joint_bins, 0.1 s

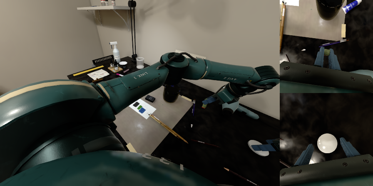R joints 95 39 -112 78 -74 57 -27, 575 -201 45, 15 26 -96, 86 -50 0, 78. L joints 94 -4 -100 48 -99 103 134, 571 59 123, 5 43 -90, 99 -11 0, 14. Torso joints 291. Base. Head 46 41. Camera 88 60 476, 52 54 -66, 72 -70 0

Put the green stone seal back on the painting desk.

135 129 132 129 131 137 129 182 128 128 128 128 128 128 128 0 128 128 128 128 128 128
